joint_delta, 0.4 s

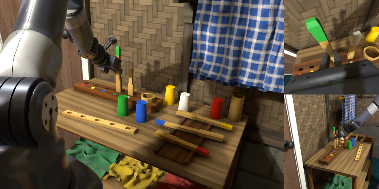R joints -29 53 79 -92 22 110, 677 245 140, 79 1 -61, 1 -100 0, 16. Torso joints 503. Base. Camera -135 -358 466, 79 46 -40, 51 -86 2

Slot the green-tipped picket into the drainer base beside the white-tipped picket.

R501525498445499560492 B500500500
